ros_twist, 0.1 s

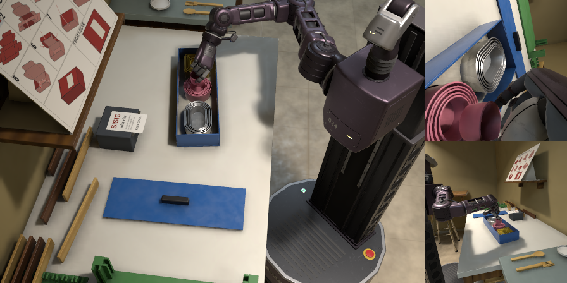R 248 -497 99, 40 -30 -86, 60 80 0, 27, tips 13 12 105, 13 65 105, 5 38 53, -9 36 47, -18 35 43. Base. Camera 888 420 1196, -37 -48 -79, -79 61 0

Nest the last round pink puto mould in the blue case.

twist: {linear: {x: -0.005, y: 0.010, z: -0.007}, angular: {x: 0.00, y: 0.00, z: 0.00}}
gripper: {position: 0.012}
thumb: {thumb_x: 0.000, thumb_y: 0.000, thumb_z: 0.000}
index: {index_x: 0.000, index_y: 0.000, index_z: 0.000}
middle: {middle_x: 0.000, middle_y: 0.000, middle_z: 0.000}
ring: {ring_x: 0.000, ring_y: 0.000, ring_z: 0.000}
little: {little_x: 0.000, little_y: 0.000, little_z: 0.000}
cmd_vel: {linear: {x: 0.000, y: 0.000}, angular: {z: 0.00}}
